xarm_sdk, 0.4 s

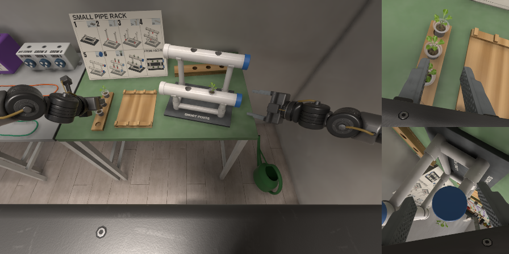R 558 -248 128, 60 68 -42, -68 14 -72, 80. L 576 392 114, 71 5 -70, 8 -100 0, 41. Base. Head 0 59. Camera 118 0 664, 52 0 -85, 0 -100 0
right.set_servo_cartesian([558.2, -248.1, 127.5, -120.3, 33.0, -58.8])
right.set_gripper_position(614)
left.set_servo_cartesian([576.4, 391.6, 114.1, -180.0, -45.4, 4.4])
left.set_gripper_position(320)
base.move(0.0, 0.0, 0.0)
head.move(0.1, 58.6)

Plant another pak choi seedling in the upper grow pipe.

right.set_servo_cartesian([558.4, -248.2, 127.5, -120.3, 33.0, -58.8])
left.set_servo_cartesian([575.1, 415.1, 108.6, -179.9, -45.3, 8.3])
